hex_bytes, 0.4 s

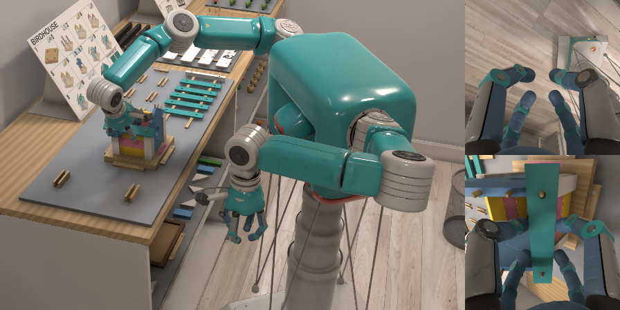R -257 945 1487, 15 82 56, -83 41 -37, 44, tips 0 -29 123, 28 0 123, 0 28 123, -28 0 123. L 52 867 976, 0 100 0, -89 0 46, 26, tips 0 19 123, 20 0 123, 0 -20 123, -20 0 124. Base. Camera 1083, 2 57 82, 100 -4 0

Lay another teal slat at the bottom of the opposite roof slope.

7D07BC6D77F580E80094B8007C680183F8008028008418027C1800802800800800800800800CAD800800800800800800800800800800800800800800800
